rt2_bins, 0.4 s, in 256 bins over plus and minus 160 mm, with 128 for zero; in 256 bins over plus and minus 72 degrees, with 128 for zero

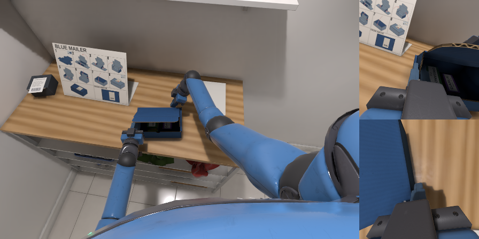R 661 -128 71, 10 40 -91, 97 -25 0, 0. L 580 78 105, 94 -25 -22, -25 -97 4, 7. Base. Camera 97 -16 861, 50 -13 -85, -25 -97 0

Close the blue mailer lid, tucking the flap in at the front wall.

0 127 131 113 128 128 129 255 106 136 136 128 128 128 197 128 128 128
